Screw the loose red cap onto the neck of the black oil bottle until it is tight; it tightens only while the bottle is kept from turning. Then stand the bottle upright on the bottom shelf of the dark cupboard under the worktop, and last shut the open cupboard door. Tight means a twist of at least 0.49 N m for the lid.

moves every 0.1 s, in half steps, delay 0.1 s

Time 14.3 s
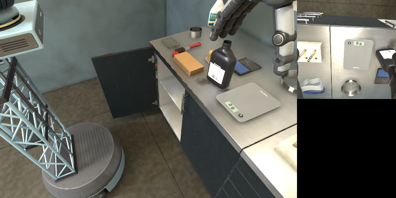C546 R556560347500600500462500592152t500408676i530590678m500590678r470590678e449458377

hold
Rr500503499
Rr500513494
Rr500520490
Rr500528482
Rr500522485
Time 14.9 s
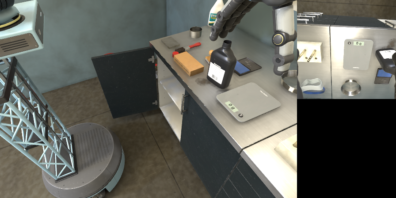C546 R556560347500600500462500592152t500408676i530590678m500590678r470609669e449458377

R500500500r500515489
Rr500507494
hold
hold
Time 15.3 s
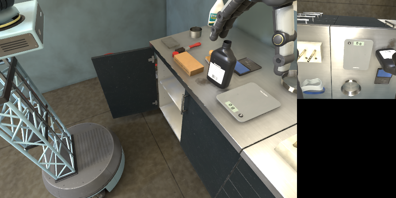C546 R556560347500600500462500592152t500407676i530590678m500590678r470621660e449458377

R498500508500498500500t500504500i500497500m500497500
R495502518500496500500t500507500i500493500m500493500
R492508536500492500500t500510500i500490500m500490500
R490512556500486500500t500511500i500490500m500490500
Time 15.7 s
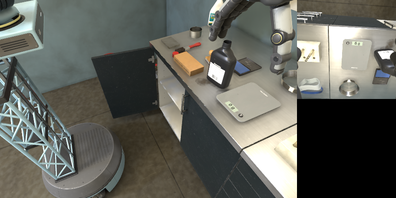C546 R555561351500600500459500591146t500414676i530583679m500583679r470620661e448456378

R487516579500482500500t500510499i500490499m500490499
R481522599500476500500t500508499i500490499m500490499
R479524611500472500500t500506500i500489500m500489500
R478526617501472503500t500506500i500489500m500489500
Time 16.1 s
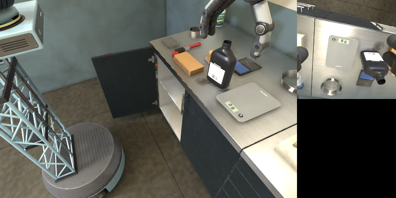C546 R551566374500600500441500581120t500425676i530568678m500568678r470620661e446451385

R478526617501472503500t500507500i500489500m500489500
R478526617502474501500t500508500i500489500m500489500
R478526617502474501500t500508500i500489500m500489500
R478526617502472501500t500509500i500488500m500488500
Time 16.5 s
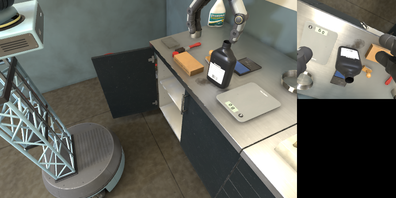C546 R546572400499600500426499567099t500433676i530555678m500555678r470620661e445447394

R479526616502472501500t500509500i500488500m500488500
R478526617502472501500t500510500i500488500m500488500
R478526617502472501500t500510499i500488500m500488500
R479526616500472500500t500510500i500495500m500495500
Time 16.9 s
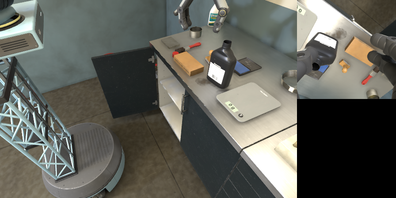C546 R542577422498600501415498552077t500442676i530543678m500543678r470620661e446447402

R478526617499472502500t500510500i500495500m500495500
R478526617502472501500t500510500i500496500m500496500
R478526617502472501500t500511500
R477526615502472501500t500502500i500499500m500499500
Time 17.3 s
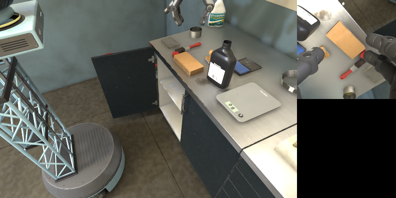C546 R536583451497600500405498530059t500455676i530537678m500537678r470620661e449449412

R478528617502472501500t500506499i500494499m500494499r500503497
R478528617502472501500t500502500i500499500m500499500r500505496e517520557
R479538611500474500500t500505500
R480552605500476500500t500501500i500501500m500501500
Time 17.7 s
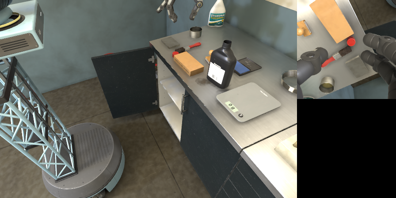C546 R532590473497600500401497512054t500457676i530535678m500535678r470621660e453453424

R485574587502478501500t500509499i500495499m500495499r500501499
R488594564502484501500t500502500i500501500m500501500r500502498
R492608541501490498500t500502500r500503497
R496614520
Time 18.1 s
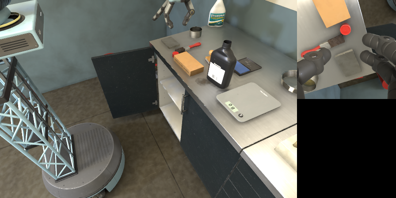C546 R529612489496600499400496499051t500462676i530535678m500535678r470622660e461466434

R499604506
R501588498r500504496
R499562497
R499540497
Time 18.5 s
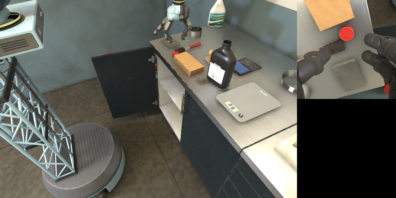C546 R529629489497600500400497499051t500462676i530536678m500536678r470622660e467477437

R501520498r500504496
hold
hold
hold
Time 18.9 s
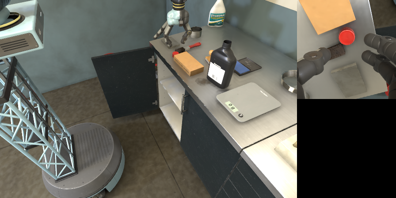C546 R529631489497600500400497499051t500462676i530536678m500536678r470622660e468479437

hold
R498508499
R497518501
R495532502
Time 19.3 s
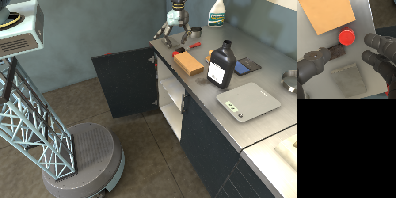C546 R529634489497600500400497500051t500462676i530536678m500536678r470622660e469480438

R495544502
R496554500
R498556499
R500548500
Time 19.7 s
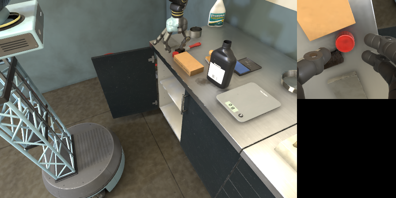C546 R528645489497600500400497499051t500462676i530536678m500536678r470622660e471487440

R500536500
R498524499
R500516500
R500508500
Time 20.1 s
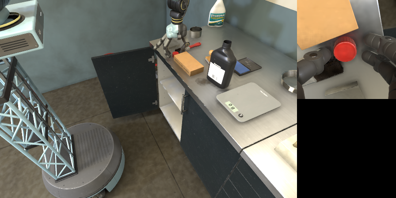C546 R528650489497600500400497499051t500462676i530536678m500536678r470622660e473492441

hold
hold
Rt500503500i500497500m500497500r500503497
Rt500505500i500495500m500495500
hold
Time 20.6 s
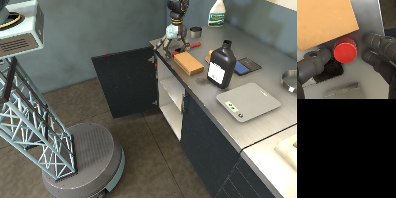C546 R528650489497600500400497499050t500462676i530535678m500535678r470621660e473492441

Rt500505500i500495500m500495500
Rt500505500i500495500m500495500
hold
Rt500504500i500496500m500496500
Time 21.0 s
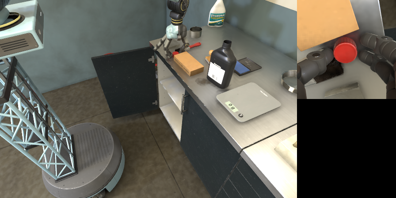C546 R528650489497600500400497499038t500468676i530529678m500529678r470621660e473492441

Rt500504500i500496500m500496500
Rt500504500i500496500m500495500
Rt500499500i500496500m500501500
Ri500496500m500501500
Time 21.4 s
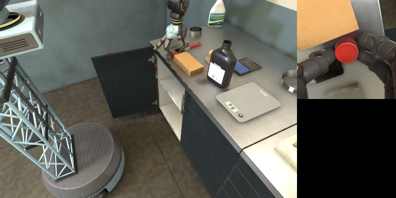C546 R528650489497600500400497499033t500470676i530524678m500527678r470621660e473492441

Ri500496500
Ri500496500
Ri500496500
Ri500496500
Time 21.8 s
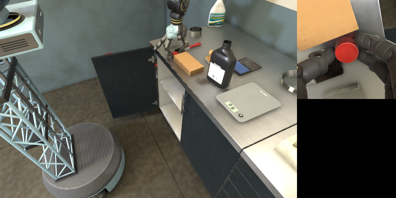C546 R528650489497600500400497499036t500469676i530520678m500528678r470621660e473492441

Ri500495500
Rt500503499i500499499m500497499r500503497
Rt500507499i500498499m500494499r500500499
Rt500510498i500496498m500493498r500496503
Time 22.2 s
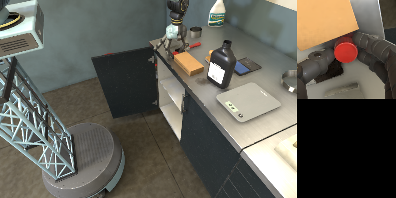C546 R528650489497600500400497499035t500469676i530518678m500527678r470620661e473492441

Rt500508498i500495498r500493505
Rt500505499i500496499m500495499r500494504
Rr500497502
Rr500499500
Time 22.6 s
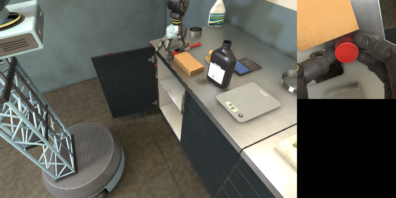C546 R528650489497600500400497499032t500471675i530518678m500526678r470607671e473492441

hold
hold
hold
hold
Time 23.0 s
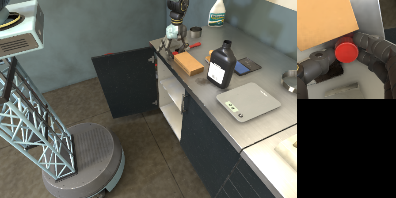C546 R528650489497600500400497499032t500471676i530518678m500526678r470602674e473492441

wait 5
R500490500
R500474500
R501448498
R503426495
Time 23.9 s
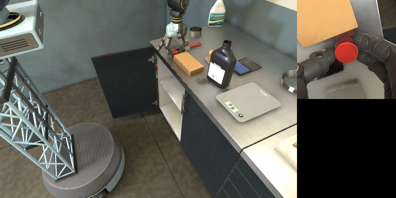C546 R528642489497600500400497499032t500471676i530518678m500526678r470602674e472488440

R507402490e475436480
R513386484e469428474
R516378479501502503500t500507498i500495498m500494498r500506496e468428467
R521378473i500494498m500493498
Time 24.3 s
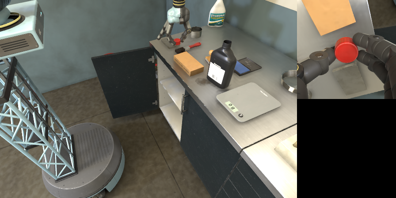C546 R530621486497600500400497500032t500471676i530518678m500526678r470602674e465472434

R531382464499502502500t500508498
R537390452499504502500
R548404440
R559416427500504500500
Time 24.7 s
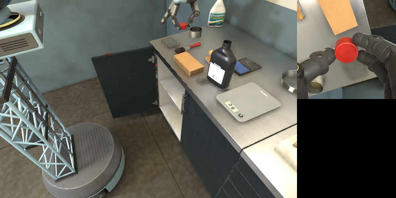C546 R540595474497600500400497503032t500471676i530518678m500526678r470603673e460462425

R568432416500504500500
R571444411499504502500
R575458406499504502500
R578470406500504500500
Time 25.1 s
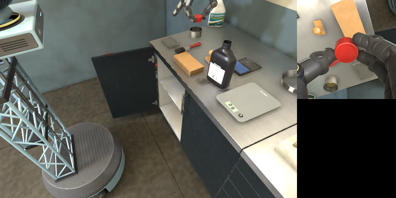C546 R554584457496600500400496505032t500471676i530518678m500526678r470603673e461463415

R579480404
R575490406498502499500
R567498418498502499500
R554502434
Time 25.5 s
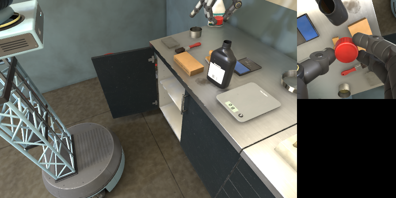C546 R570581437496600500400496507032t500471676i530518678m500526678r470603673e467474408

R535502455499502497500
R520502475t500507498i500495498
R508500489t500506499i500496499m500494499
Rt500505499i500497499m500495499
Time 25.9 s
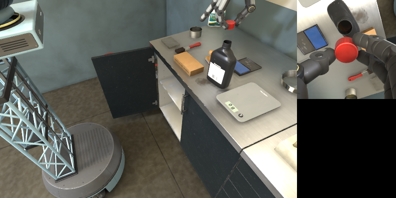C546 R575582430496600500400496508032t500471676i530518678m500526678r470603673e469478406

hold
hold
hold
hold
R500508496
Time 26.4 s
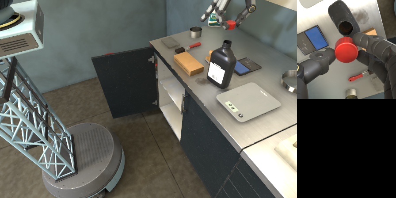C546 R575582430497600500400497508032t500471676i530518678m500526678r470603673e469478406

R499516488
R499528481
R499536477
R498536483
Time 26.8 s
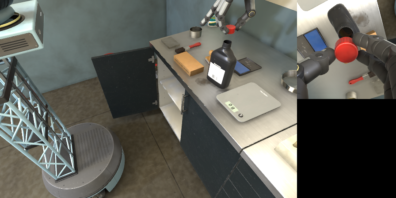C546 R575587427497600500400497508032t500471676i530518678m500526678r470603673e470480404

R499530490
R499528497
R500528500
R500526500
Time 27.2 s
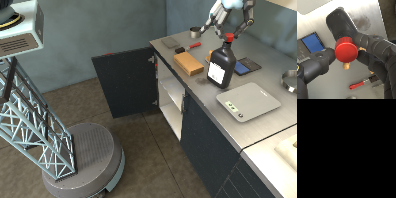C546 R575595425497600500400497508032t500471676i530518678m500526678r470603673e471483403

R500520500
R500518500
R499514502
R499510502
